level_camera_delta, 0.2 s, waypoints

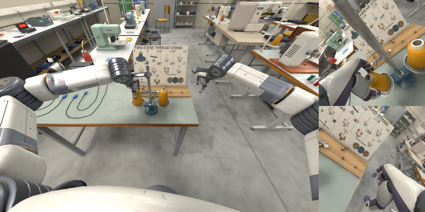R 245 414 523, 0 100 0, 0 0 100, 41, tips 15 8 117, 15 86 118, 6 44 74, -9 41 66, -22 39 59. L -133 400 463, -1 100 -1, 0 -1 -100, 59, tips 15 -10 125, 24 -83 125, 6 -84 125, -10 -40 64, -21 -39 57. Camera 555, 0 74 67, 100 0 0

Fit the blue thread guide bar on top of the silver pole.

R500500500500500500501t500500500i500500500m500500499r500500500l500500500 L500480500500500500501t500500500i500499500m500499500r500500502l500500502
